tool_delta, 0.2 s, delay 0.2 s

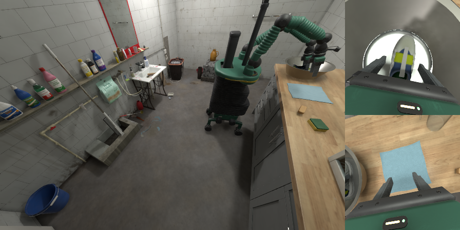R 1146 560 937, 29 94 -15, -45 0 -89, 65. L 1370 672 1223, 30 94 -16, -47 0 -88, 106. Base. Camera 1648, -7 71 70, 100 9 0

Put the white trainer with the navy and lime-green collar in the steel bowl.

R500500500 L495497424500499500500 B500500500
